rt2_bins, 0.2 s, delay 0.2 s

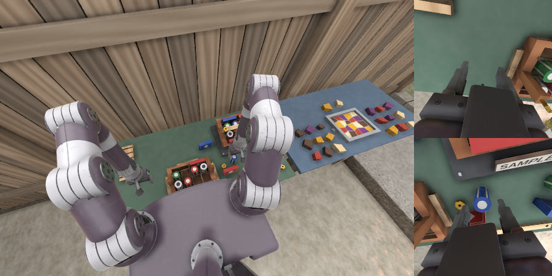R 316 -297 89, 1 0 -100, 1 -100 0, 57. L 313 223 100, 0 0 -100, -5 -100 0, 57. Base. Camera 8 -22 904, 50 -16 -85, -31 -95 0

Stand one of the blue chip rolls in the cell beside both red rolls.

0 128 128 118 128 128 128 101 128 128 128 128 128 128 99 128 128 128
